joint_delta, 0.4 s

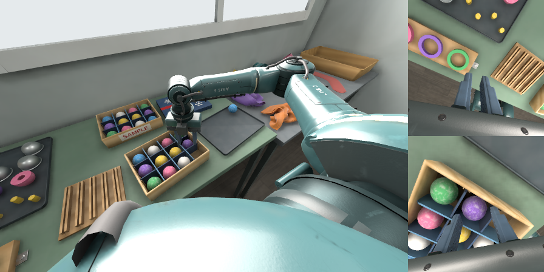R joints 86 41 -92 110 -95 87 -77, 421 -148 59, 0 -1 -100, -56 -83 1, 48. L joints 125 78 -105 112 -76 105 -126, 370 379 224, 0 0 -100, 33 -94 0, 15. Torso joints 410. Base. Head -29 48. Camera 98 -39 456, 58 -33 -74, -49 -87 0

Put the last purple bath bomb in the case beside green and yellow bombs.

R505499503501506507500500 B500500500 E501500
